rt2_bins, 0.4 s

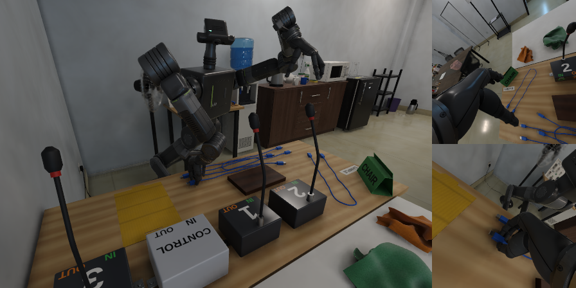R 232 -367 775, -4 -8 -100, -91 41 1, 13, tips 15 31 124, 21 61 125, 4 57 125, -13 52 122, -28 55 109. L 503 -24 1175, 0 0 -100, -100 0 0, 96, tips 15 12 123, 21 -106 124, 4 -106 125, -13 -107 122, -28 -104 102. Base. Camera 737 -928 1269, -53 74 -40, 81 58 0

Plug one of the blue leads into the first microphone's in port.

0 128 128 128 128 128 128 255 129 144 123 127 120 126 128 126 126 128 132 127 127 130 128 128 128 128 128 128 128 0 128 128 128 128 128 128 128 128 128 128 128 128 128 128 128 128 128 128
